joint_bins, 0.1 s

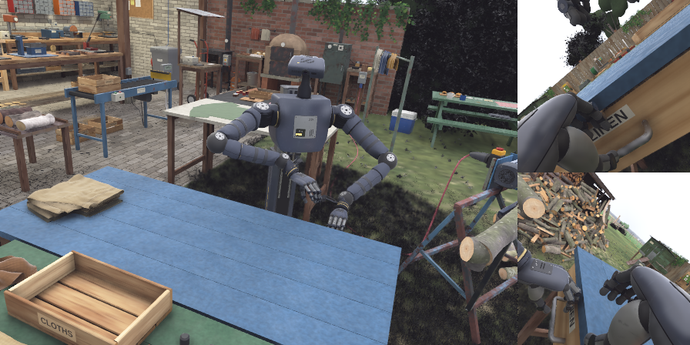R joints 70 52 -103 133 -3 -52 83, 461 -71 888, 37 22 -90, 77 48 43, 56, tips 15 11 125, 21 82 126, 4 83 125, -12 83 122, -27 85 109. L joints 54 35 -104 96 131 35 -64, 527 12 745, 46 -36 -81, -63 50 -59, 37, tips 15 -24 124, 21 -70 126, 4 -84 128, -12 -70 121, -28 -72 109. Torso joints 671. Base. Camera 1848 -764 1621, -88 28 -38, 26 96 9

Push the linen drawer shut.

128 128 128 128 128 128 128 149 128 128 128 128 128 128 128 128 128 128 128 128 128 128 128 128 128 128 128 128 128 128 95 128 128 128 128 128 128 128 130 127 128 128 128 128 128 128 128 128 128 128
